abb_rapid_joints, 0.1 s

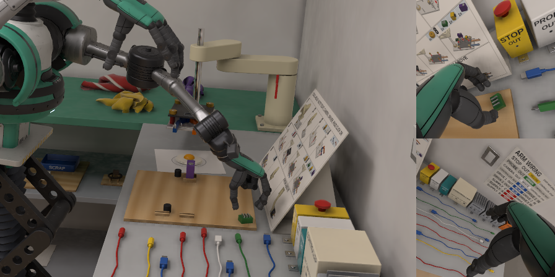R joints 11 98 36 94 97 -95 9, 393 -472 456, 0 0 -100, 100 0 0, 96, tips 15 -12 123, 21 106 124, 4 106 125, -13 107 122, -28 104 102. L joints 86 -9 -100 48 -129 75 -91, 609 -83 56, 0 0 -100, -93 -38 0, 45, tips 15 -17 125, 24 -77 126, 7 -77 125, -10 -40 66, -22 -39 59. Torso joints 295. Base. Camera 566 -1638 713, -4 95 -31, 99 7 8
T_ROB_R: MoveAbsJ [11.2,97.8,36.4,94.2,97.2,-95.3,8.8], vmax, fine, tool0;
T_ROB_R: g_MoveTo 96.0;
T_ROB_R: Set_thumb [15.0,-12.0,123.1];
T_ROB_R: Set_index [21.1,105.7,124.2];
T_ROB_R: Set_middle [4.0,106.2,125.3];
T_ROB_R: Set_ring [-12.5,106.7,121.6];
T_ROB_R: Set_little [-28.2,104.4,102.2];
T_ROB_L: MoveAbsJ [85.8,-8.8,-99.9,48.4,-128.5,74.7,-90.7], vmax, fine, tool0;
T_ROB_L: g_MoveTo 44.7;
T_ROB_L: Set_thumb [14.9,-17.3,124.5];
T_ROB_L: Set_index [23.8,-77.1,125.6];
T_ROB_L: Set_middle [6.6,-76.8,125.4];
T_ROB_L: Set_ring [-10.3,-40.3,65.6];
T_ROB_L: Set_little [-21.5,-39.1,59.4];
Set_torso [295.0];
Set_base [0.0,0.0,0.0];

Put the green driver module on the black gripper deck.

T_ROB_R: Set_thumb [14.9,-11.9,123.1];
T_ROB_R: Set_index [21.1,105.6,124.3];
T_ROB_R: Set_middle [3.9,106.2,125.3];
T_ROB_R: Set_ring [-12.6,106.7,121.6];
T_ROB_R: Set_little [-28.2,104.3,102.2];
T_ROB_L: MoveAbsJ [85.1,-9.2,-100.3,47.6,-128.9,74.0,-90.4], vmax, fine, tool0;
T_ROB_L: g_MoveTo 44.9;
T_ROB_L: Set_thumb [15.1,-17.0,124.5];
T_ROB_L: Set_index [23.0,-77.6,125.6];
T_ROB_L: Set_ring [-10.4,-40.3,65.0];
T_ROB_L: Set_little [-20.9,-39.1,58.6];
Set_base [0.0,0.1,0.0];
